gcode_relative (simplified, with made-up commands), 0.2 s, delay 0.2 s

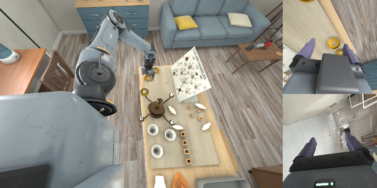R 579 -395 1482, 98 -5 18, 18 24 -95, 94. L 273 627 932, 0 -1 -100, -69 73 -1, 94. Base. Head 85 63. Camera 165 62 1723, 4 44 -89, 100 -9 0

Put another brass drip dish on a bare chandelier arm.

T2 G91 G1 X6.5 Y21.2 Z-18.4 A-0.3 B0.3 C2.0 S93.6
